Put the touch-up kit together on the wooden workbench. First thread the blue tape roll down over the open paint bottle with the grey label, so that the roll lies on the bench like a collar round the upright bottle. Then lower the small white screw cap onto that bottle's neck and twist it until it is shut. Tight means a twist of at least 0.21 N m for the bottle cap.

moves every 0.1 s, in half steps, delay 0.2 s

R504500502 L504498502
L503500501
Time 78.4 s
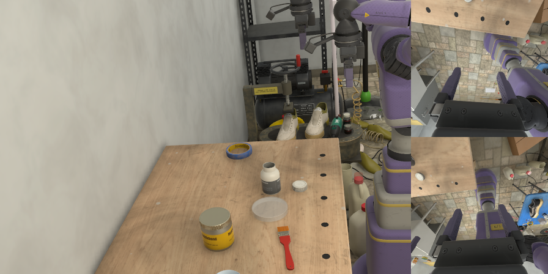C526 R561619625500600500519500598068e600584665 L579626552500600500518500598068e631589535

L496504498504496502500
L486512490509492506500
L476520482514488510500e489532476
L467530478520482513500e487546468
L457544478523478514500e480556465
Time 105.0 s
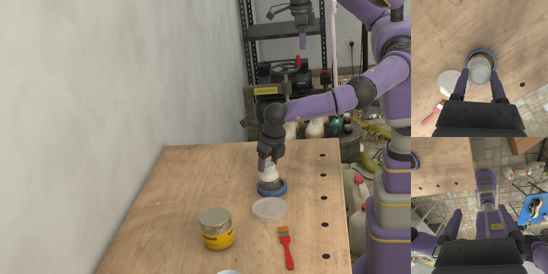C526 R561619625500600500519500598068e600583665 L518679545481595525580500560040e583629540

hold
hold
L506498501500500500513
hold
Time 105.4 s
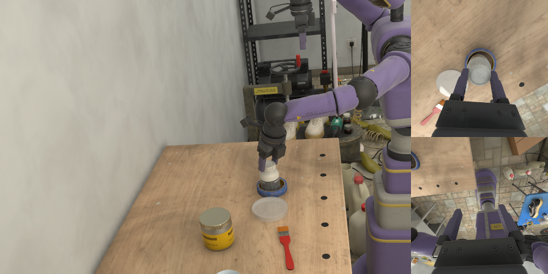C526 R561619625500600500519500598068e600583665 L518679545481595525580500560040e584629539

hold
hold
L505498504500492500500
L505498504500460500500
L504498502498424501500
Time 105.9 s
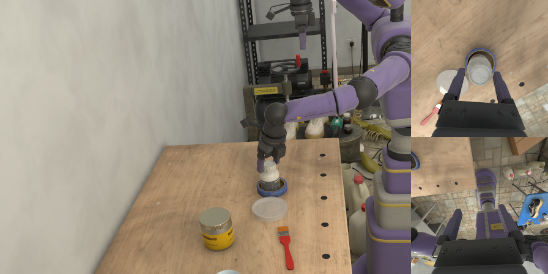C526 R561619625500600500519500598068e600583665 L519679545482595525580500560053e584629539

L503496501498410501500e515488486
L504496500500406500500
L503498501502406499500
L504500502502406499500
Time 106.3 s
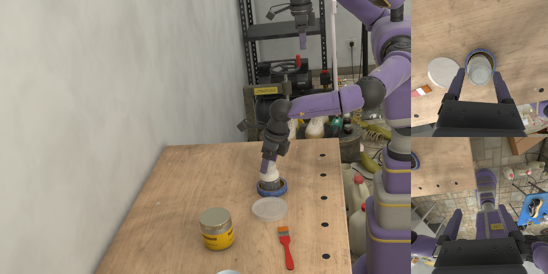C526 R562619625500600500519500598068e600583665 L518679545472595513543501590053e588628535

L504498502500406500500
L504496500501406502500
L504498500501406502500
L506498501500406500500e462494536
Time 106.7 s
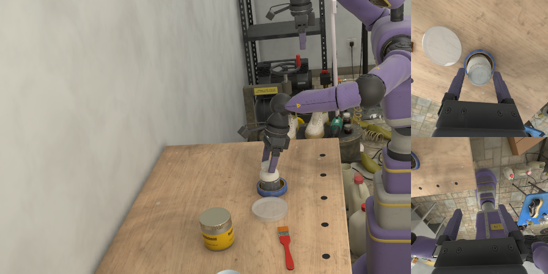C526 R561619625500600500519500598068e600583665 L518679545471595491473500596053e587627536

L506498501500406500500
L506498501500406500500
L507498500500406500500
L507498503500414500460
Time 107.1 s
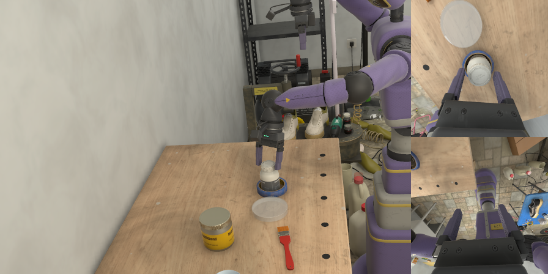C526 R561619625500600500519500598068e600584665 L519679544483595474416500554053e581626542

L507498503500448500460
L507498503498482501460
L506498501498498501460
L506498501500502500490
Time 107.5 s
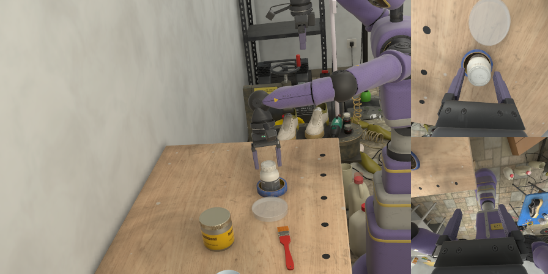C526 R561619625500600500519500598068e600584665 L519679544501595470400500498047e575627551

L504498502500502500490
L504500502500502500490
L506506501498512501500
L506510501498524501500
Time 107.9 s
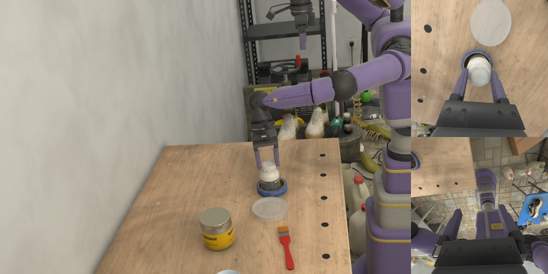C526 R561619625500600500519500598068e600584665 L519679544501595469400500497040e574627552

L504512500500546500500
L502512499502566499500e520496473
L503512501502574499500
L503512501500574500500
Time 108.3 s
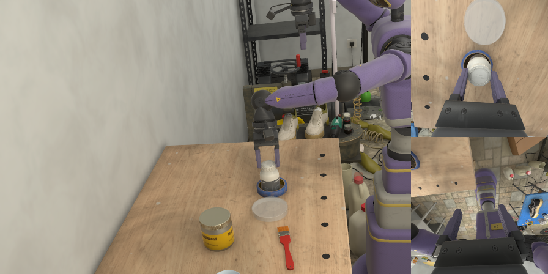C526 R562619625500600500519500598068e600584664 L519679544494595469401500516040e577627548

L503512501500576500500
L501512502500576500500
R503498501 L502512503500574500500
L504512502500574500500
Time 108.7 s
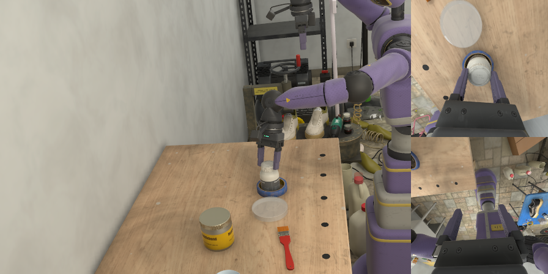C526 R562619625500600500519500598068e600583664 L518679545479595477426500567040e582626541

L504512502500576500500
L504512502500576500500
L504512502500576500500
L504512502500570500500
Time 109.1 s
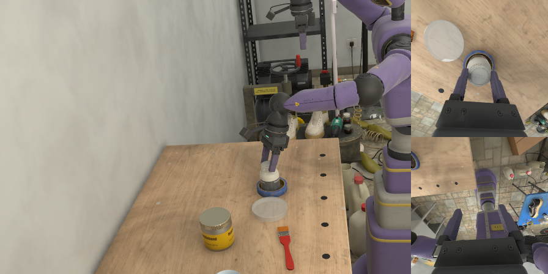C526 R562619625500600500519500598068e600583664 L518679545470595492473500596040e587627536

L504512502500542500500
L503512501500516500500
L503512501
hold
